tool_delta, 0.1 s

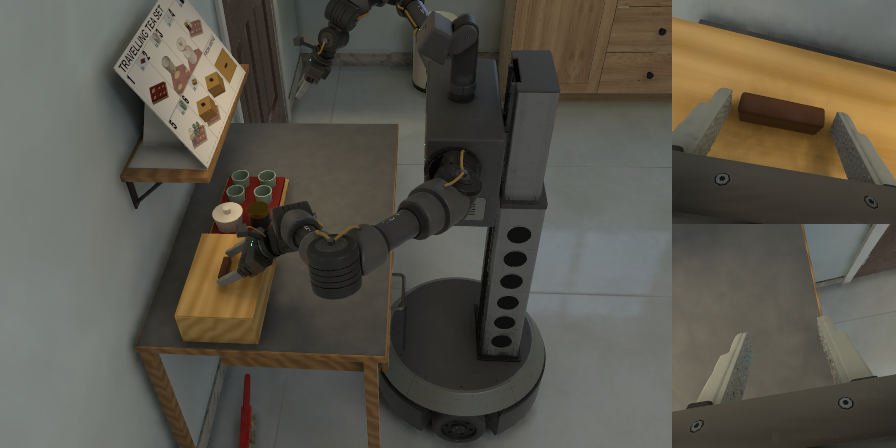R -179 1160 1875, -54 84 5, 9 0 100, 57. L -338 1204 1161, -82 57 8, 10 0 100, 86. Base. Camera 2083, -4 68 73, 100 6 0

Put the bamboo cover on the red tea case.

R499519496500499500500 L499500506500500500500 B500500500
